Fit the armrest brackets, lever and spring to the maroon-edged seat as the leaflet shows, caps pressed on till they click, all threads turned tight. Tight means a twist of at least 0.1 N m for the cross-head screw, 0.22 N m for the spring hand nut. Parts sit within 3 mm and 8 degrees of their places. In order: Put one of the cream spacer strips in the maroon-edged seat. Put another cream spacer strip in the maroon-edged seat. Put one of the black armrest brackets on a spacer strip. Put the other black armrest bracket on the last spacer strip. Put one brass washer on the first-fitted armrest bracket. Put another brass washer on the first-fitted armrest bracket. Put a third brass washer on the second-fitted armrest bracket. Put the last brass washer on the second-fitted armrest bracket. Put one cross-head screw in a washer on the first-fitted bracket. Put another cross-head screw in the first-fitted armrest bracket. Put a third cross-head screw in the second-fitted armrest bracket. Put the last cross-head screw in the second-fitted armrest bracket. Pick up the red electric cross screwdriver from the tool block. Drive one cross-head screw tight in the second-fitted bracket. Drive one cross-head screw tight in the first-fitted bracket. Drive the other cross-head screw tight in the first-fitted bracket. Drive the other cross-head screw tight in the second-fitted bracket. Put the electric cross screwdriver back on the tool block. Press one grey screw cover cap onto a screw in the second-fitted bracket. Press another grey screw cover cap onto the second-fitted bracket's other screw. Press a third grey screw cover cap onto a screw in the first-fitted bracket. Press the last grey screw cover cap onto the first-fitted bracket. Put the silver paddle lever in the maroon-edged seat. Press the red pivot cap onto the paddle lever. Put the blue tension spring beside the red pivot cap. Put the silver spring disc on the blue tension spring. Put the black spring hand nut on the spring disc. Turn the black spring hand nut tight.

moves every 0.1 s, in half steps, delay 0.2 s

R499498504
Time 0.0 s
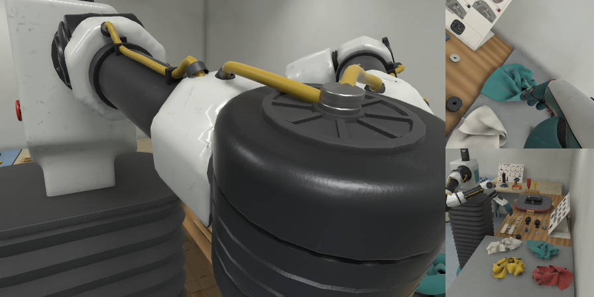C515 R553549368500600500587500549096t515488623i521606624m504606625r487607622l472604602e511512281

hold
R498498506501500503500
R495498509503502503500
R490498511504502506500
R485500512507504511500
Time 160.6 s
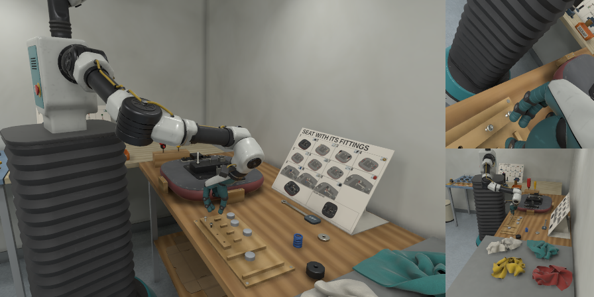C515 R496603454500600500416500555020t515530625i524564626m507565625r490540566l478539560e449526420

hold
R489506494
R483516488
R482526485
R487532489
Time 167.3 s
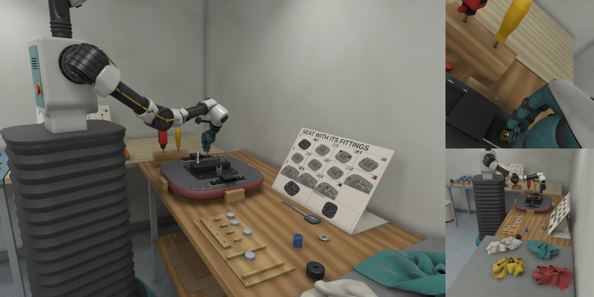C515 R481594601497600501454497589002t515539624i524553626m506557625r490541561l478540555e437542529

R498498493504500508500
R498498495504500508500
R499500497504500506500
R498502499503500503500
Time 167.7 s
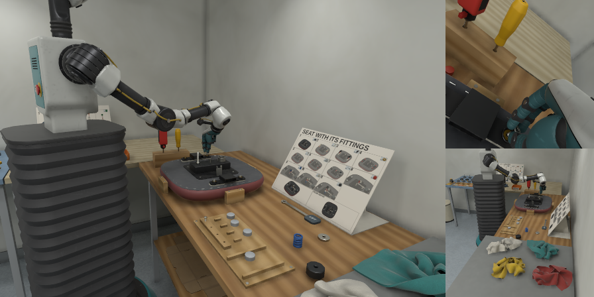C515 R481594600491600505455492589002t514538624i523553625m506557625r490541561l478540555e439542528

R497502501
R497502503
R499502504
R499502504
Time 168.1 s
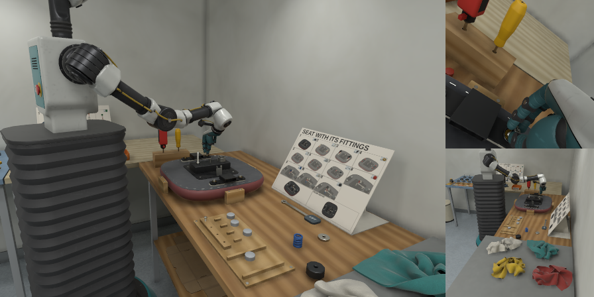C515 R481595600490599506455490589002t514538624i523553625m506557625r490541561l478540555e439541527

hold
R498502499
R496502499
hold
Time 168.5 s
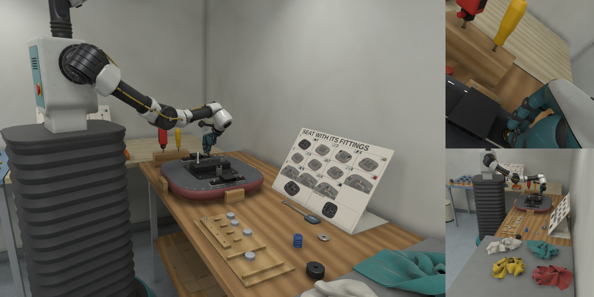C515 R482596601490599506455490589002t514538624i523553625m506557625r490541561l478540555e440540528

hold
hold
R498504499
R498510499
hold
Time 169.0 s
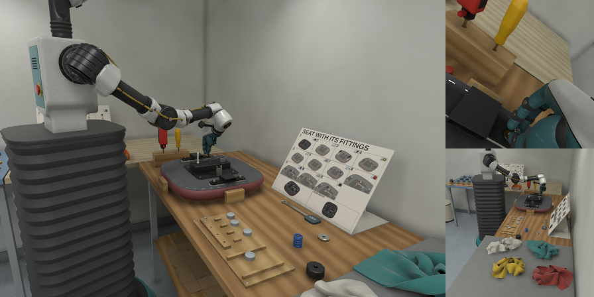C515 R481597601490599506455490589002t514538624i523553625m506557625r490541561l478540555e440540528

R498500499
hold
hold
hold
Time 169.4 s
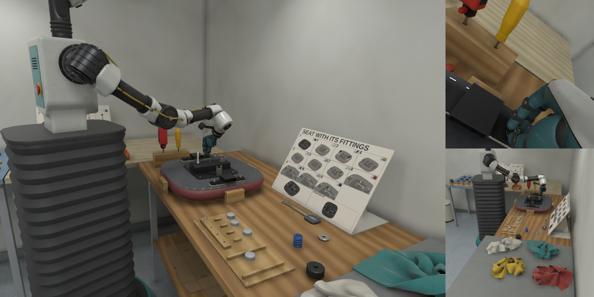C515 R482598601490599506455490589002t514538624i523553625m506557625r490541561l478540555e440540528

Rt501503499i500499500m500498499
Rt500501500i500499500m500499500
Rt500499500i500501500m500501500
Rt500497500i500503500m500503500
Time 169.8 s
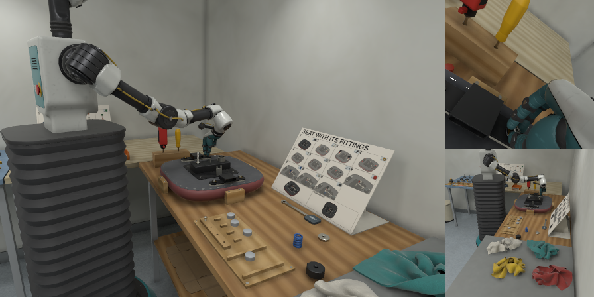C515 R482598601490599506455490589002t514538624i524553626m506557625r490541561l478540555e440540528

Rt500495500i500506500m500505500
Rt500491500i501511500m500509500r500500502l500500502
Rt500494500i500510500
Ri500506500m500503500r500500502
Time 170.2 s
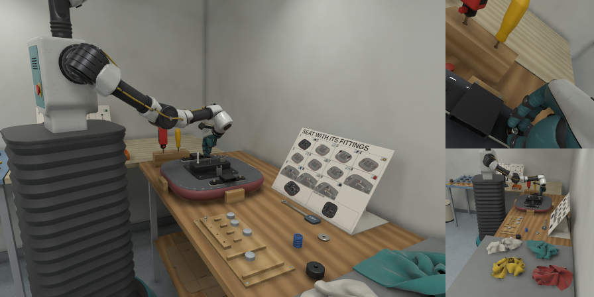C515 R482598601490599506455490589014t514532625i524559625m506563625r490541561l478540556e440540528

Rt501500500i500501500m500498500r500500502l500500502
Rr500500502
R496494499
R497480497r500499501l501499501
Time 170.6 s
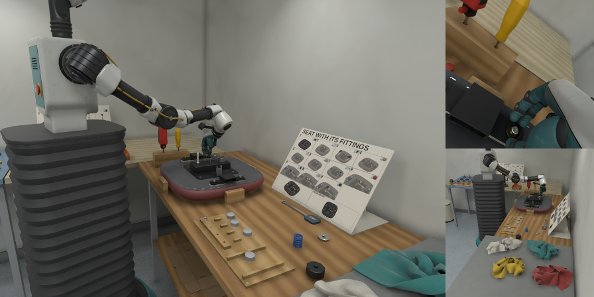C515 R482598601490599506455490589020t515529625i524564625m506565625r490541564l478540558e440540528

R500466489r500499501
R509462457500498500500r500499501
R518466419500496500500
R524470398500494500500
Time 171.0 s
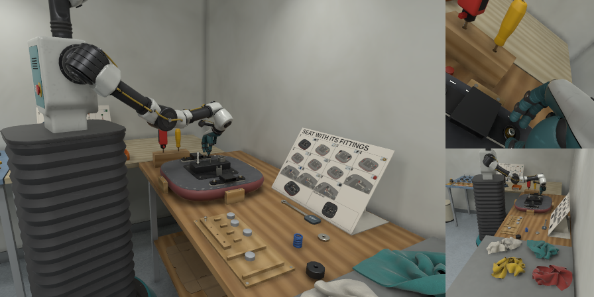C515 R483593597490599506455490589020t515529625i524564625m506564625r490540566l479539559e439543525

R526470392498494499500
R527470391498494499500
R524472392498494499500
R525480390500494500500
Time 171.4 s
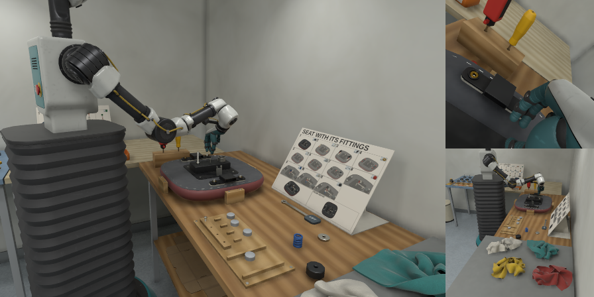C515 R488588576491599505451491587020t515529625i524564625m506564625r490540566l479539559e442553511

R527488391500494500500
R528496387498494499500
R527500389498494499500
R525502388498494499500
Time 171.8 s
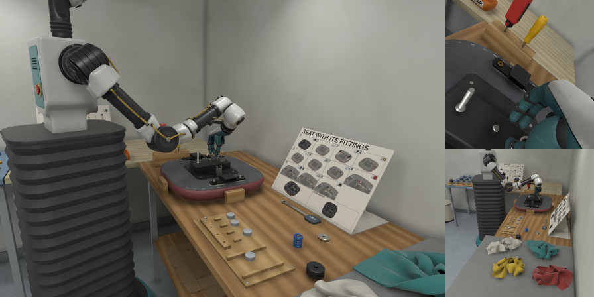C515 R494585553492600505448492585020t515529625i524564625m506564625r490540566l479539559e447556492

R525502390500494500500
R527506391500494500500
R527512391
R525518390498494499500
